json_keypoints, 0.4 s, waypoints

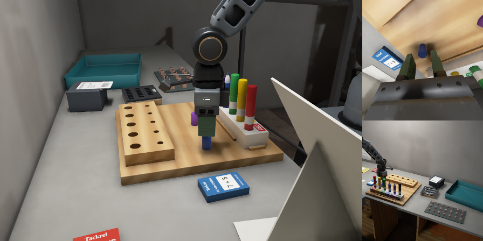R 455 -54 83, 0 0 -100, -28 -96 0, 36. Base. Camera 610 550 386, -14 -90 -42, -99 16 -2
{"arm": {"points": [455.1, -54.3, 203.0, 463.0, -27.4, 83.0, 447.3, -81.5, 83.0]}, "base": [0.0, 0.0, 0.000]}

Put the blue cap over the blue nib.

{"arm": {"points": [455.3, -54.3, 169.4, 463.3, -27.4, 49.4, 447.6, -81.5, 49.4]}}
